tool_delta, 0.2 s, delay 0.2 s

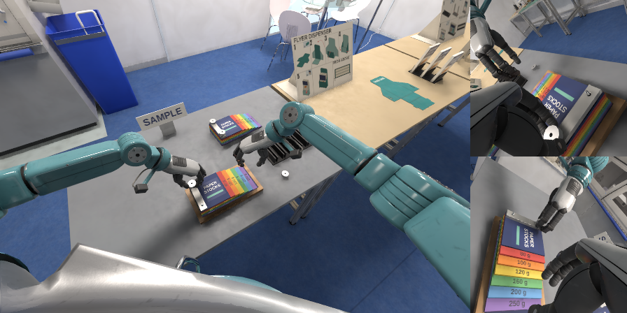R 51 519 372, 0 100 0, -100 0 9, 39, tips 15 20 124, 21 74 126, 4 74 125. L -142 556 315, -1 100 0, -96 -1 -26, 17, tips 17 -31 124, 21 -63 125, 4 -64 125. Base. Camera 637, 0 79 61, 100 0 0

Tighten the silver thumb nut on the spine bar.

R499500500500500500501t500500500m500501500 L499499500501500597485t500484494i500510497m500506498 B500500500
